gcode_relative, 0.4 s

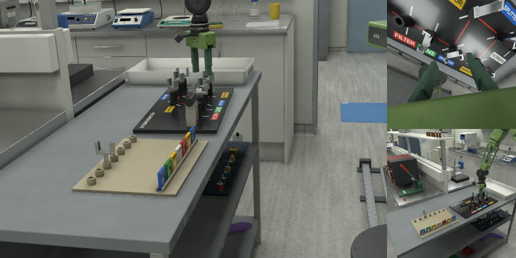R 744 -229 129, 0 0 -100, 36 -93 0, 62. Base. Camera 1199 1561 546, -21 -92 -32, -97 24 -6

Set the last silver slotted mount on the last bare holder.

G91 G1 X55.0 Y66.4 Z22.7 A0.0 B-0.1 C5.9 S62.2
